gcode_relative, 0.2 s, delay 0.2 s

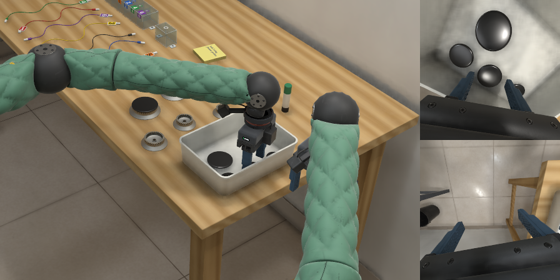R 736 -503 183, 0 0 -100, 0 100 0, 110. L 881 -238 36, 0 0 -100, 98 18 0, 63. Camera -206 -969 1150, 61 49 -63, 65 -76 4

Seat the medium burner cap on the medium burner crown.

T2 G91 G1 X0.2 Y0.5 Z-3.2
